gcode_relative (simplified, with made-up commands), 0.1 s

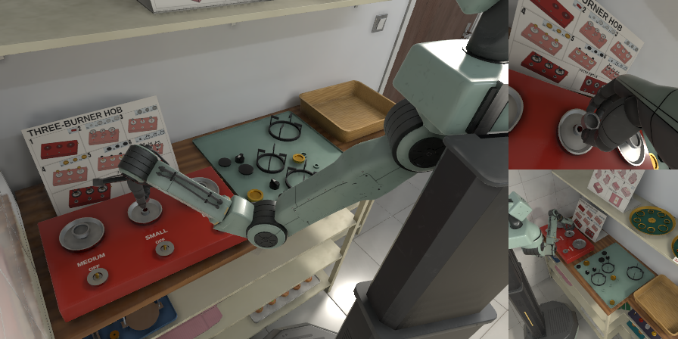R 387 554 144, 0 -1 -100, 100 -1 0, 29, tips 20 32 148, 31 81 150, 8 80 150, -13 52 67. Base. Camera -385 467 909, 72 -23 -65, -22 -97 9

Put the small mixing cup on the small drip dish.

G91 G1 X-0.2 Y-0.3 Z-5.6 A0.0 B0.0 C0.0 S14.5
